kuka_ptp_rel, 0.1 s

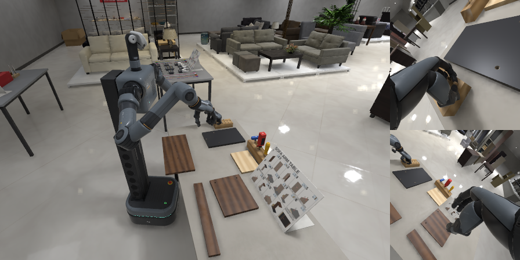R joints 12 67 19 123 87 -90 -1, 494 -339 1255, 1 1 -100, 82 58 1, 41, tips 17 18 123, 26 76 124, 6 75 124, -15 76 121. L joints 19 34 -18 52 56 -33 -23, 592 430 765, -1 0 -100, -99 17 1, 0, tips 17 -35 108, 25 -54 109, 6 -44 69, -13 -41 61. Torso joints 798. Base. Camera 527 -1222 1799, -8 83 -56, 100 8 -1

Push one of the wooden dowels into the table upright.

R: GRIP(41.6)
L: GRIP(0.4)
